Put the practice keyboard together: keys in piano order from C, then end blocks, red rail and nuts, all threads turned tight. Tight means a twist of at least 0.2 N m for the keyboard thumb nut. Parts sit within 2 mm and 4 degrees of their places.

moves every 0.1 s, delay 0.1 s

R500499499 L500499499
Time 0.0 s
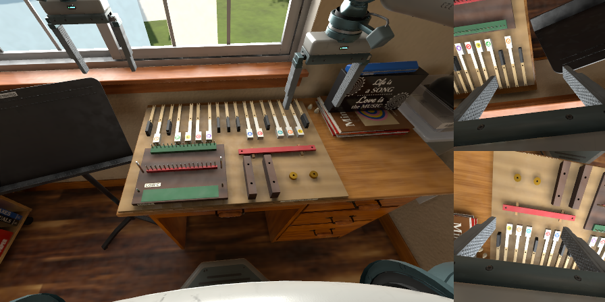C553 R559589352500600500400500492128e634534314 L415581382500600500400500492128e375526308

B501496499
B503486496
B505472492
B507459488
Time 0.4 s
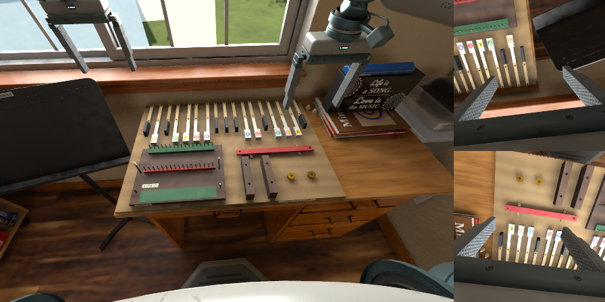C553 R560589352501600500400501492128e634535315 L415581383501600500400501492128e375526308

B509449484
B510442482
B511438481
B511439482
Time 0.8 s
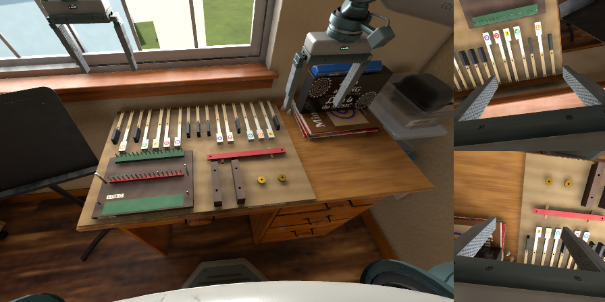C553 R560589352500600500400500492128e630535314 L415581383500600500400500492128e371525306

B510443483
B508450485
B507460487
B505473491
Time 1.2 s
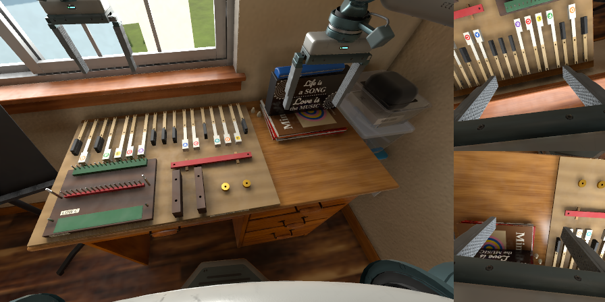C553 R559589352500600500400500492128e630534314 L415581382500600500400500492128e371526306

B503487495
hold
hold
hold
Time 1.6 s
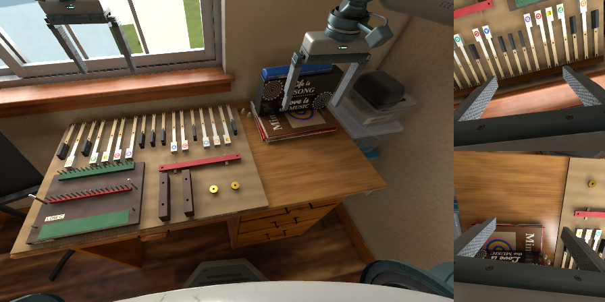C553 R558589352500600500400500492128e633534314 L414581382500600500400500492128e374526308

hold
hold
hold
hold
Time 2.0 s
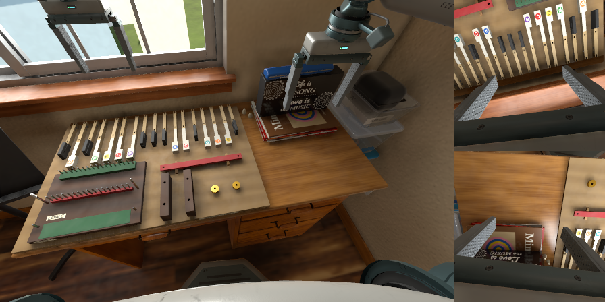C553 R559589352500600500400500492128e634534314 L415581383500600500400500492128e375526308

hold
hold
hold
hold
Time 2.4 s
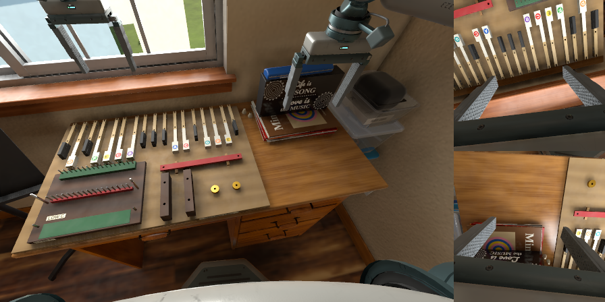C553 R559589352500600500400500492128e634535314 L415581383500600500400500492128e375526308

R505496500 L497508499500499500460
R510492501 L492519499500499500460
R518485502 L485536500500498500460
R523481503 L479549501500497500460
R524481503 L476558501500496500460
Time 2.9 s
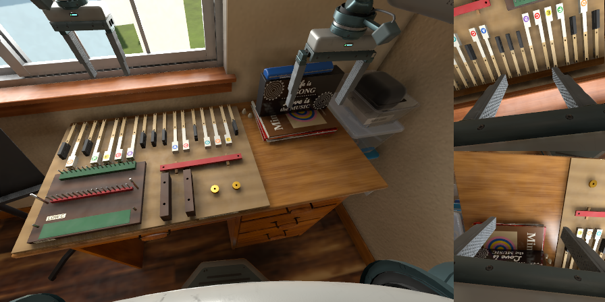C553 R562587353500600500400500492128e635534313 L413586383500600500400500491078e373528308

R520485502 L475563501500496500470
R513490501 L474564501501496500500e489532498
L474564501501496500500e490531497
L477559501501496500500e493527498
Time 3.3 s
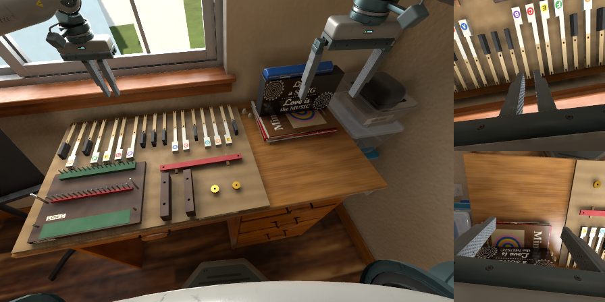C553 R569582354500600500400500492128e639534309 L405606384500600499401500486019e369539306

L481554500501496500500
L487548500
L491544499
L494538499
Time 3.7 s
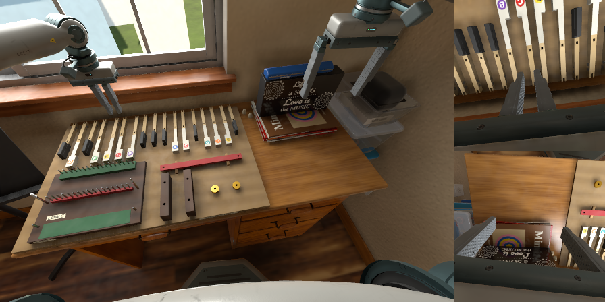C553 R569582354500600500400500492128e639533309 L398624384500600500402500482019e366547305

L497532500
L499521499
hold
hold
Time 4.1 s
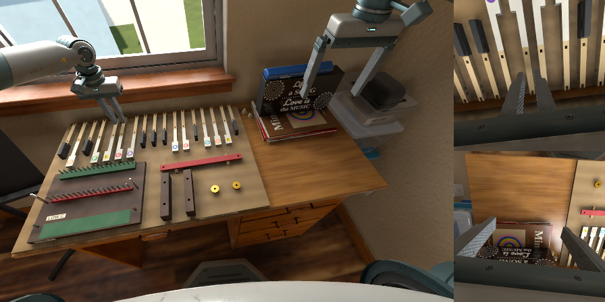C553 R569582354500600500400500492128e639533309 L397636384500600500402500482019e366553306

L500499499
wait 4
R500499498 L501498499
hold
hold
L500504498
L500509499
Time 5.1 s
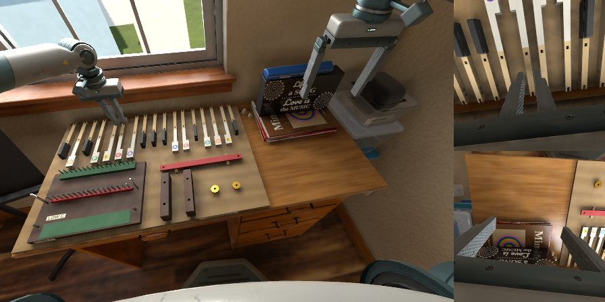C553 R569582354500600500400500492128e639533309 L397637384500600500402500482019e366553306

L500514498499500500500
L500515499
L500511499
hold
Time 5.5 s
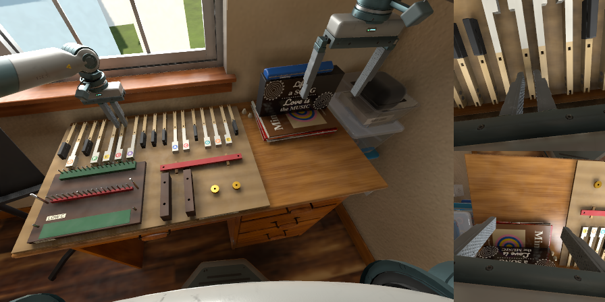C553 R569582354500600500400500492128e639533309 L397640384500600500402500482019e367555306

hold
L501500499501500500490
hold
L500499499
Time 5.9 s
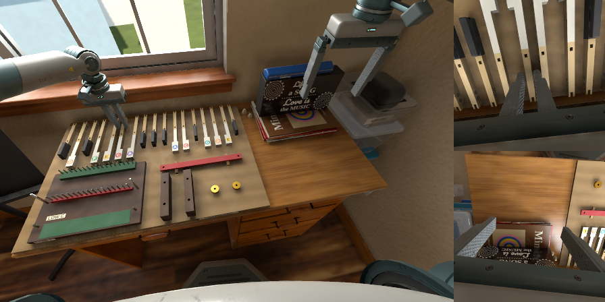C553 R569582354500600500400500492128e639533309 L397642384500600500402500482015e367556306

hold
R500499499 L500497499
L500488499500500500496
L500476497
L497460490
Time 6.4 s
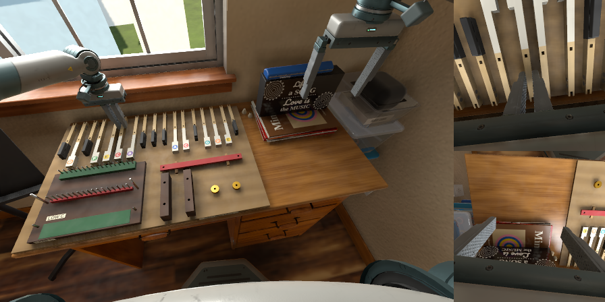C553 R569582354500600500400500492128e639533309 L397641384500600500402500482012e367556306

L492450479
L485453462e474476470
L480461447e466481458
L476473437e462487449
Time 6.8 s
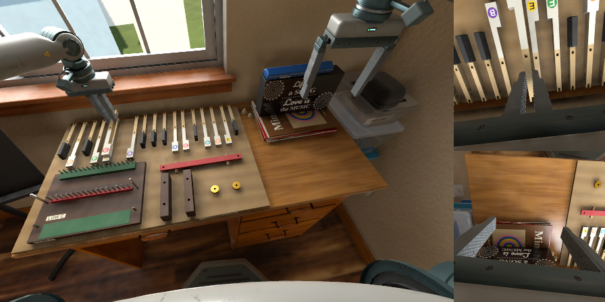C553 R569582354500600500400500492128e639533309 L394626377500600501402500482012e362549300

L474481432e462494444
L473488430e464500441
L473493429e467504439
L473497429e470505436
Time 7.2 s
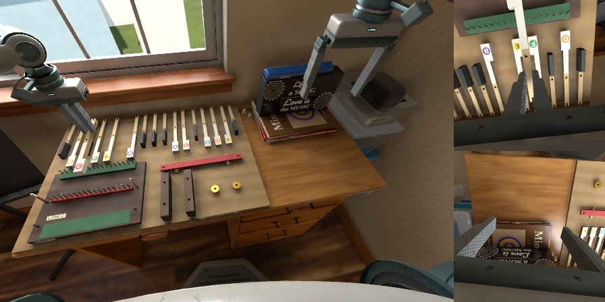C553 R569582354500600500400500492128e639534309 L386620356500600501402500482012e349546282

L473499428
L473499428
L474500429
L476502436
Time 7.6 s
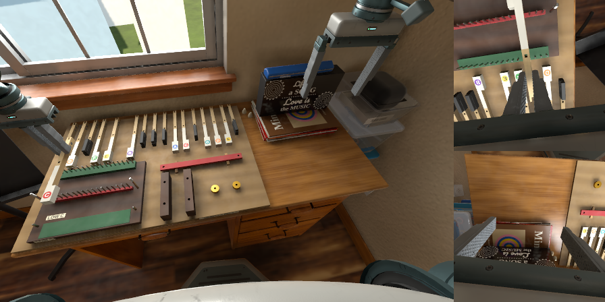C553 R569581354500600500400500492128e639533309 L377619333500600501402500482012e339548260

L480507446
L487514463
L493519478
L497516490
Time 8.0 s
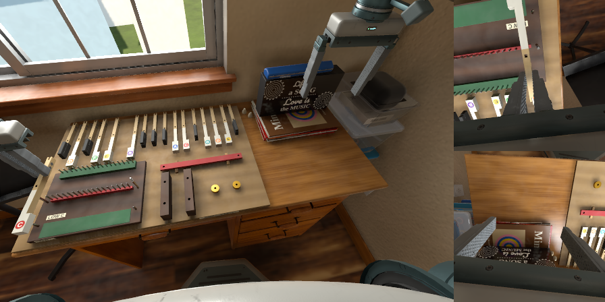C553 R569581354500600500400500492128e639533310 L371622317500600500402500482012e335553241

hold
hold
hold
hold
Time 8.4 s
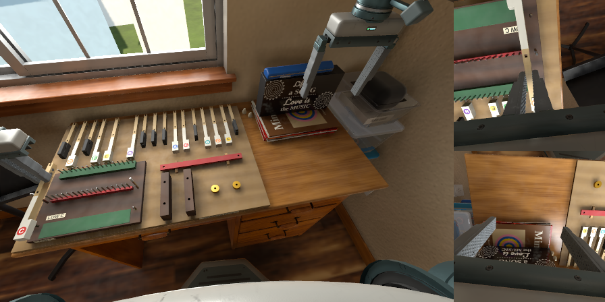C553 R569581354500600500400500492128e639533310 L370626316500600500402500482012e335554238

L501502500
L501505500
L501510500
L501513499
L501519499
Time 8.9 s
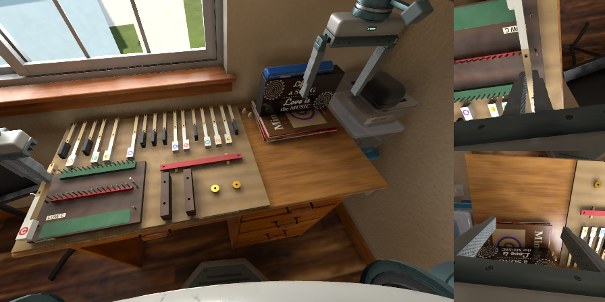C553 R569581354500600500400500492128e639533310 L370627316500600500402500482012e335554239

L501522499501499501510
L500518499501499501507
hold
L500503499500500500500
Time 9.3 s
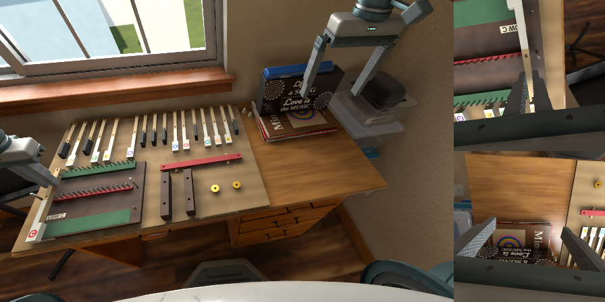C553 R569581354500600500400500492128e639533310 L370634316500600500402500481012e335555239

hold
hold
L501498499
L501489499
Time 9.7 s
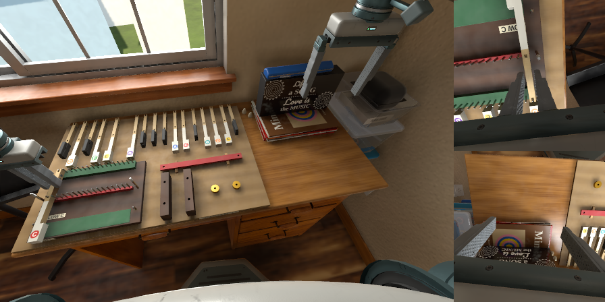C553 R569581354500600500400500492128e639533310 L370635316500600500402500481019e335555239

L500481502
L494477517
L488480534e504490528
L483488550e507487544
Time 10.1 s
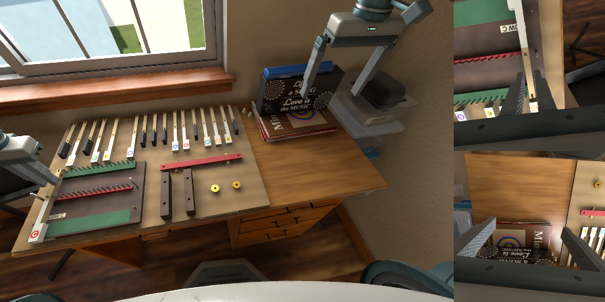C553 R569581354500600500400500492128e639533310 L370631317500600500402500481019e335555240

L480495558
L478500563
L478502563
L478503564
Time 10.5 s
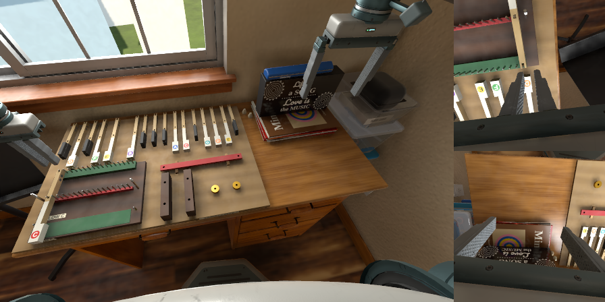C553 R569582354500600500400500492128e639534310 L365629332500600500402500481019e337551254

L478502564
L478503564e524499558
L478503563e528498560
L479505558e530501558
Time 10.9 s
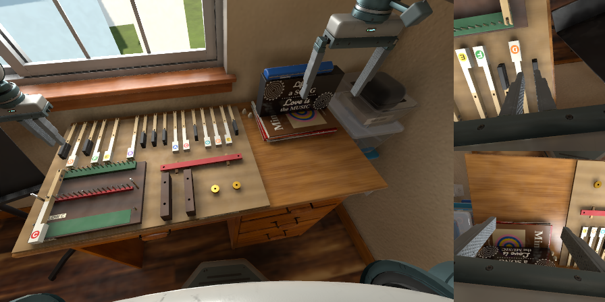C553 R569582354500600500400500492128e639534309 L356630355500600499402500481019e343551272

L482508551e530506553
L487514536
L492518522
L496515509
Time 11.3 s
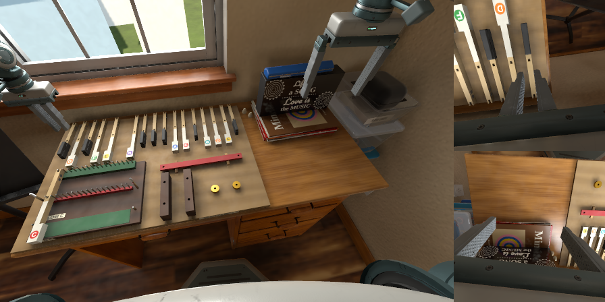C553 R569581354500600500400500492128e639533309 L350632373500600499402500481019e352551288

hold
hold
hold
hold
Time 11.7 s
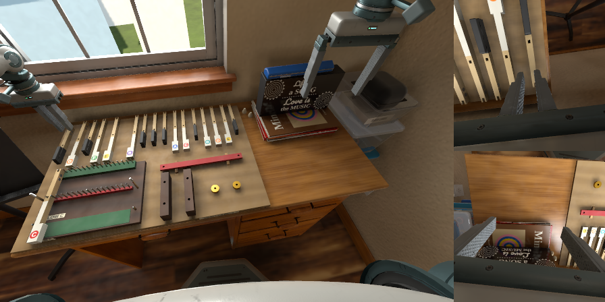C553 R569581354500600500400500492128e639533309 L349636375500600500402500481019e354553291

hold
L496500492
L492500485
L488500479500499499500
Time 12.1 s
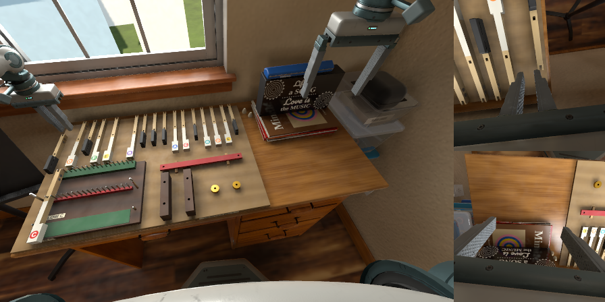C553 R569581354500600500400500492128e639533309 L349636375500600500402500481019e354553291

L488500478
L492500484
hold
hold
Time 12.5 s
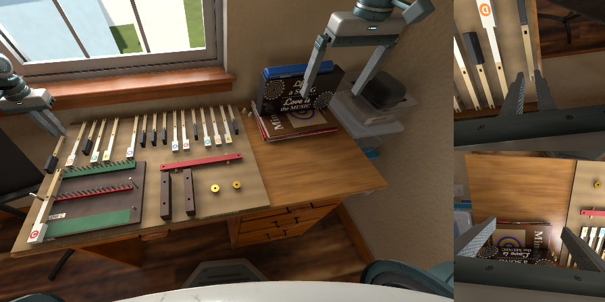C553 R569581354500600500400500492128e639533309 L345637369500600500402500480019e350553285

hold
hold
L500498498
L500501497500499501500
L499505495
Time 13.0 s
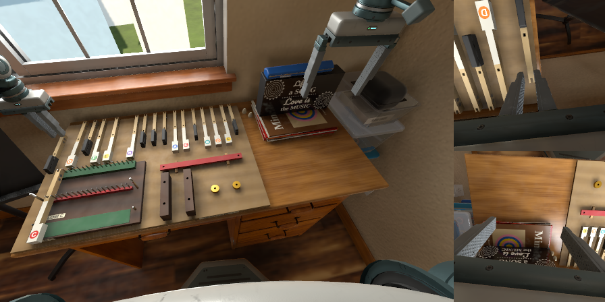C553 R569581354500600500400500492128e639533309 L345637368500600500402500480019e349553284

L499510494
L499513495
L500512497
hold
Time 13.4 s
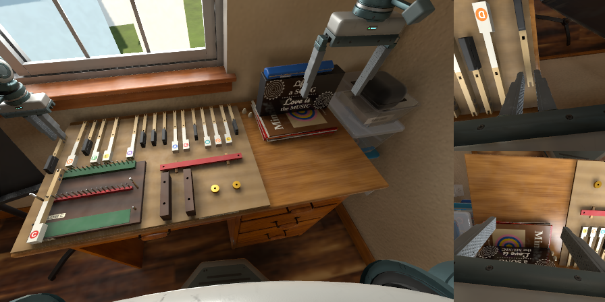C553 R569581354500600500400500492128e639533309 L344640367500600500402500480019e349554283

hold
hold
L501499499500500500489
hold
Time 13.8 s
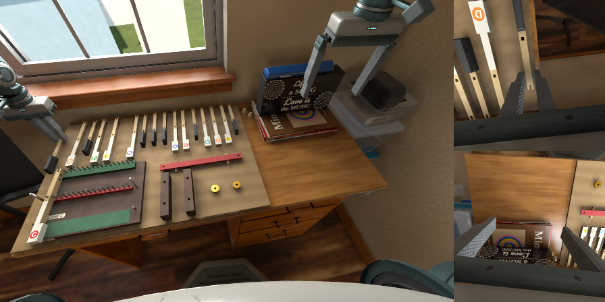C553 R569581354500600500400500492128e639533309 L344642367500600500402500480019e349555283

hold
hold
L501494499500500500497
L501484499500500500504
L503468500
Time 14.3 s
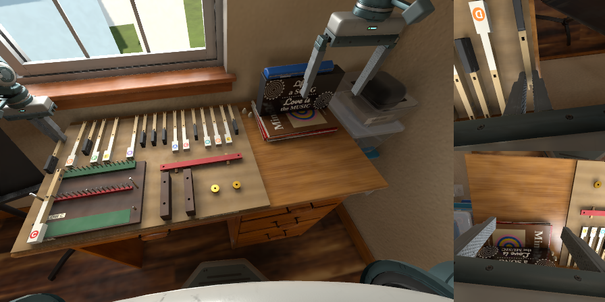C553 R569581354500600500400500492128e639533309 L345641367500600500402500480012e349555283

L508451501
L516445495
L525449483
L530462467e487483473
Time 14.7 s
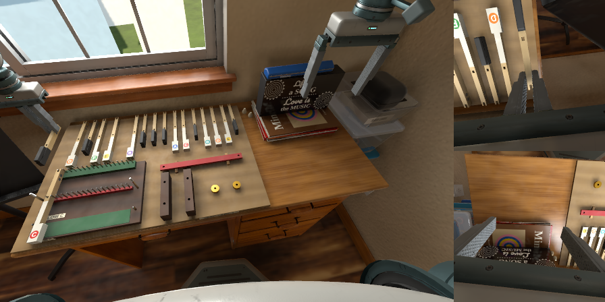C553 R569581354500600500400500492128e639533309 L347627366499600500402500480012e348550282

L533478452
L533490442499501499500
L534497437
L534499435
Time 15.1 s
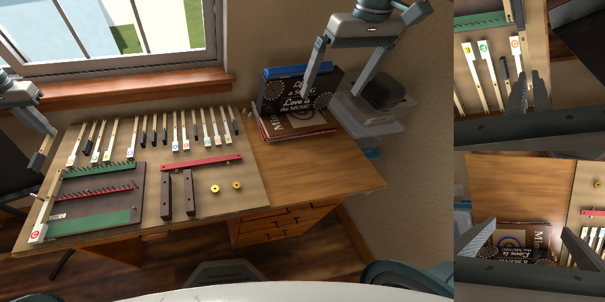C553 R569582354500600500400500492128e639533309 L357620352499600501402499480012e343547270

L535499434499501499500
L532501438499501499500
L528505446
L521511460499501499500
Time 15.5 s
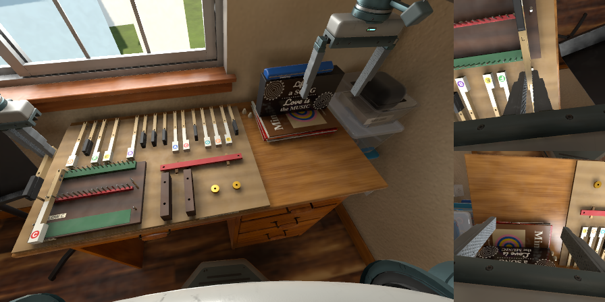C553 R569582354500600500400500492128e639533310 L368620332499600501402499481012e337550254

L514518474
L508518486
L504513494
hold
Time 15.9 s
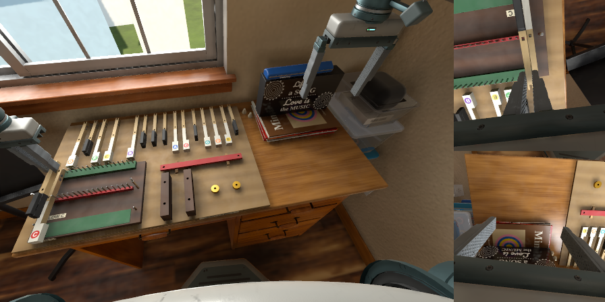C553 R569582354500600500400500492128e639534310 L372626324500600500402500482012e336552247

hold
hold
hold
L501500499
L501503499
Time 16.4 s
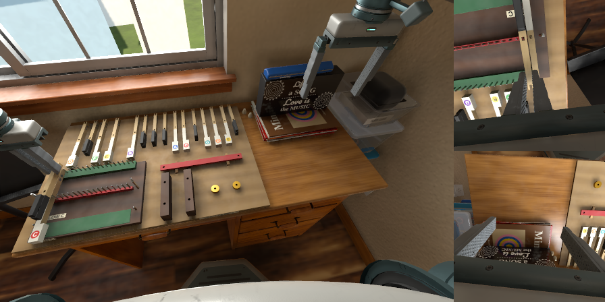C553 R569582354500600500400500492128e639533310 L372627324500600500402500482012e336552247

L501507499
L500512499
L500516499e501500503
L500519499501500500510
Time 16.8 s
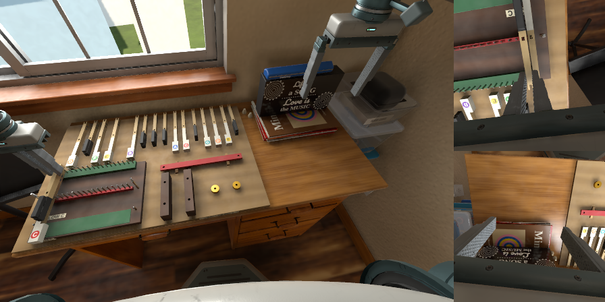C553 R569582354500600500400500492128e639533310 L372629324500600500402500482012e336553247

L501514499501500500507
hold
hold
L500498499
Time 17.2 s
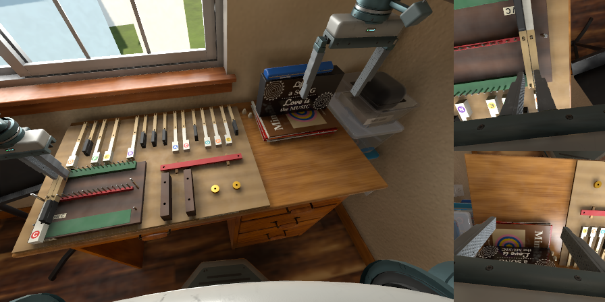C553 R569582354500600500400500492128e639534310 L373634324500600500402500482019e336553248

L500490500
L499482505
L495481522
L490486541
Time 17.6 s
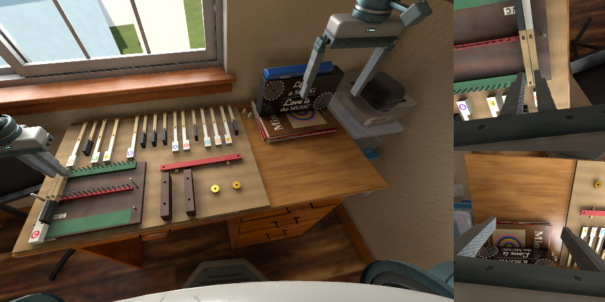C553 R569582354500600500400500492128e639534310 L372631325500600501402500482019e336553248

L487493557
L485499564e517491558
L484502567500500500500
L483503567
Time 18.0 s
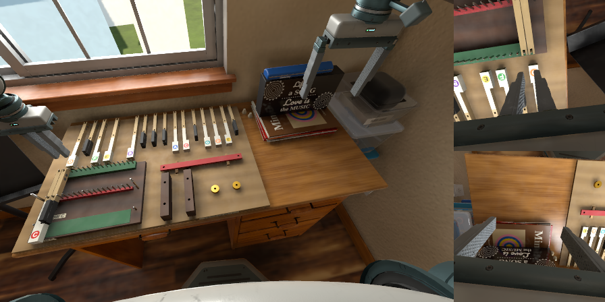C553 R569582354500600500400500492128e639533310 L368629342500600500402500482019e339551260

L483503567
L484503566
L485505562
L487508555
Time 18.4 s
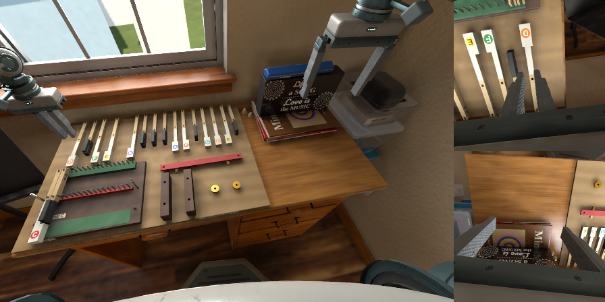C553 R569581354500600500400500492128e639533309 L362630364501600499402501482019e347550279

L490515539
L494519523
L497516510
L499509503
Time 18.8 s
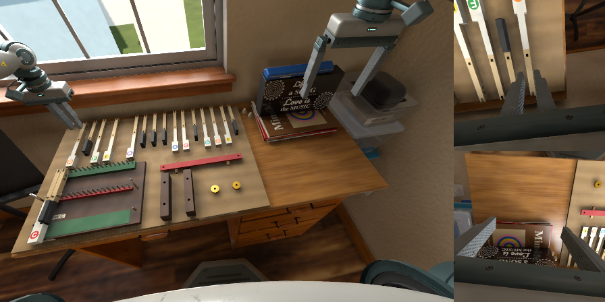C553 R569582354500600500400500492128e639533309 L359635376501600499402501482019e355553292

hold
hold
hold
L500504499e504499506
L500509499500500501500e504502506
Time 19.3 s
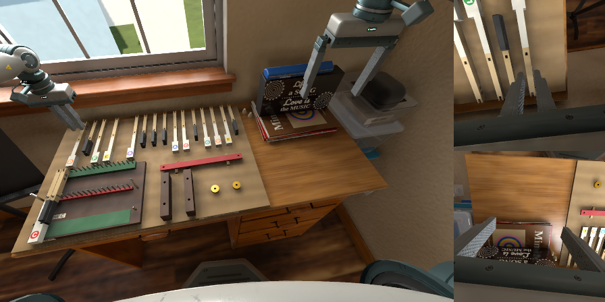C553 R569581354500600500400500492128e639533309 L359637377500600500402500482019e355554293

L500513499
L501514499
L500511499
hold
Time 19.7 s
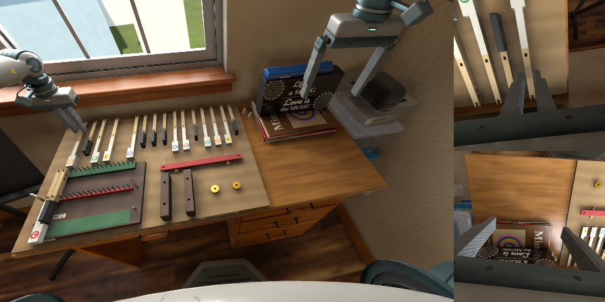C553 R569582354500600500400500492128e639533309 L359640377500600500402500482019e356555294

hold
L501499499500500500490
hold
hold
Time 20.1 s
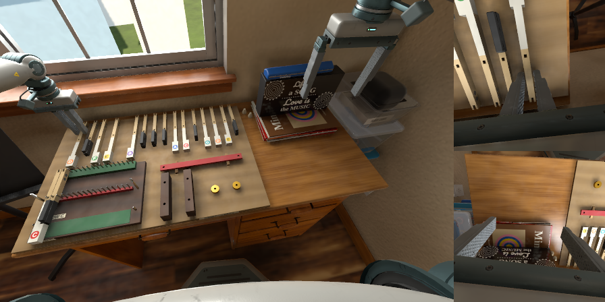C553 R569582354500600500400500492128e639533309 L359643377499600500402499482012e356556294

hold
L501497499500500500496
L500489499
L501479499
L502464494
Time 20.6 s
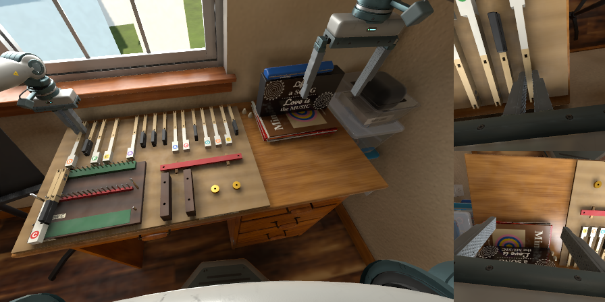C553 R569582354500600500400500492128e639533309 L359641377499600500402499482012e356555294

L505453486
L509452471
L513459456
L517470444e475486456
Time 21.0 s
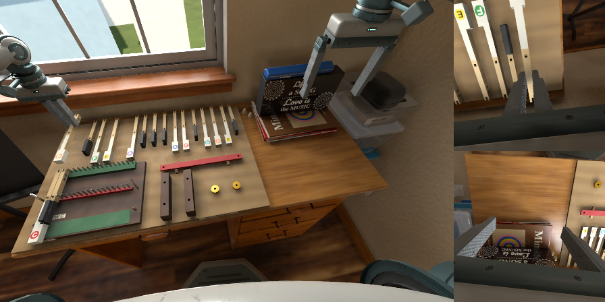C553 R569582354500600500400500492128e639533309 L361628372499600500402499482012e353550289

L519478438
L520486435
L520492434
L520496433
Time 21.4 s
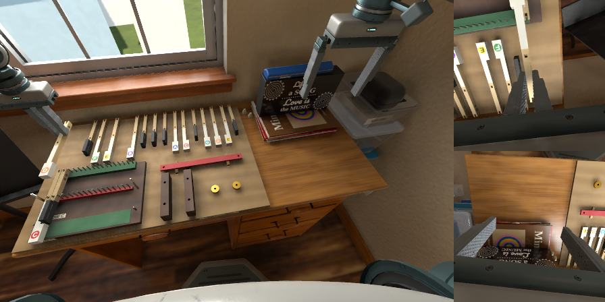C553 R569582354500600500400500492128e639534309 L366621353499600501402499482012e344546273

L521498433
L521499434
L520500436
L518503443
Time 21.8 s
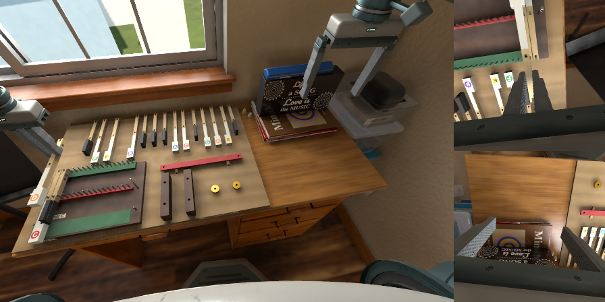C553 R569582354500600500400500492128e639534309 L373620332499600501402499482012e338549256

L515508453
L510514468
L506518482499500499500
L503515492
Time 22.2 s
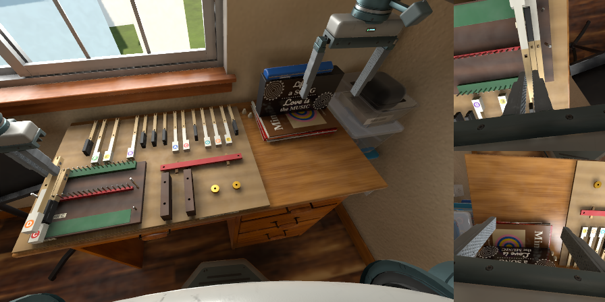C553 R569582354500600500400500492128e639534310 L377623318499600500402499482012e335552245

hold
L501503498
hold
hold
